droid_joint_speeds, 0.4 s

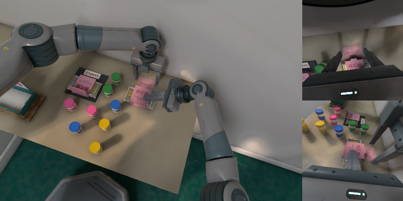R joints 63 23 -69 67 -69 71 -75, 664 5 836, -21 73 -65, 96 28 0, 0. L joints 82 11 -93 58 -94 82 -115, 742 60 830, -1 0 -100, 28 -96 0, 88. Torso joints 687. Base. Camera 356 -167 1566, 38 18 -91, 54 -84 6

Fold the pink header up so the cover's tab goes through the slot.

[0.00, 0.00, 0.00, 0.00, 0.00, 0.00, 0.00, 1.00, -0.04, -0.05, -0.01, -0.14, -0.01, -0.04, -0.09, 0.31, 0.000, 0.000, 0.000, 0.000]
